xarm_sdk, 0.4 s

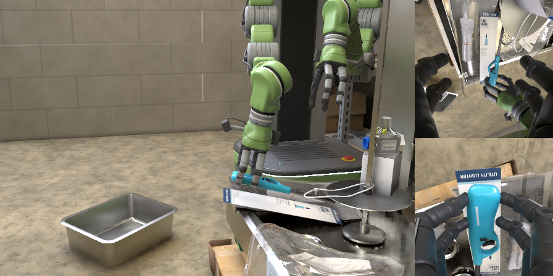R 516 -364 354, -17 -17 -97, -96 27 12, 32, tips 19 -22 146, 18 25 146, -18 24 146, -18 -26 146. L 440 -126 523, 30 -25 -92, 93 -12 34, 89, tips 18 53 147, 18 -52 147, -18 -53 147, -18 53 147. Camera 1512 -662 733, -95 19 -26, 20 98 0
right.set_servo_cartesian([515.9, -363.8, 354.3, 172.9, -11.9, -104.1])
right.set_gripper_position(213)
right.move_thumb(18.8, -22.4, 145.7)
right.move_index(18.4, 25.2, 145.8)
right.move_middle(-18.4, 23.9, 146.1)
right.move_ring(-18.4, -26.1, 146.0)
left.set_servo_cartesian([440.1, -126.0, 522.8, 159.7, 11.7, 78.5])
left.set_gripper_position(601)
left.move_thumb(18.4, 52.9, 146.8)
left.move_index(18.4, -52.2, 147.1)
left.move_middle(-18.4, -53.1, 147.0)
left.move_ring(-18.4, 53.0, 146.9)

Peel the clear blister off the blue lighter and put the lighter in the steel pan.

right.set_servo_cartesian([472.9, -426.5, 376.6, 173.7, -8.2, -107.0])
right.set_gripper_position(111)
right.move_thumb(18.8, 2.6, 134.8)
right.move_index(18.4, -11.7, 128.8)
right.move_middle(-18.4, -14.1, 127.1)
right.move_ring(-18.4, 11.9, 128.0)
left.set_servo_cartesian([440.0, -126.2, 522.9, 159.7, 11.6, 78.5])
left.set_gripper_position(604)
left.move_thumb(18.4, 52.8, 146.8)
left.move_index(18.4, -52.5, 147.1)
left.move_middle(-18.4, -53.5, 147.0)
left.move_ring(-18.4, 53.4, 146.9)
